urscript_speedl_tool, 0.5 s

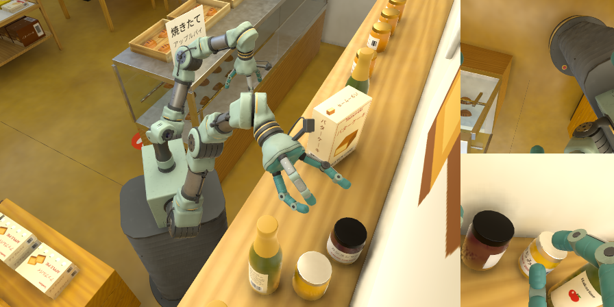R 129 554 364, 44 24 -86, -89 -3 -46, 72, tips 0 -82 147, 21 13 147, -21 13 147. L 20 854 1115, 0 100 0, 25 0 -97, 142, tips 0 82 147, 71 -41 147, -71 -41 147. Camera 2179, -4 75 66, 100 5 0

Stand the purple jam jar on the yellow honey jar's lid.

speedl(in_tool([-0.006, -0.003, 0.000, 0.00, -0.01, 0.01]), a=5) # right
rq_move(126) # right
set_thumb([0.000, 0.000, 0.000]) # right
set_index([0.000, 0.000, 0.000]) # right
set_middle([0.000, 0.000, 0.000]) # right
speedl(in_tool([0.001, 0.000, 0.000, 0.00, 0.00, 0.00]), a=5) # left
rq_move(0) # left
set_thumb([0.000, 0.000, 0.000]) # left
set_index([0.000, 0.000, 0.000]) # left
set_middle([0.000, 0.000, 0.000]) # left
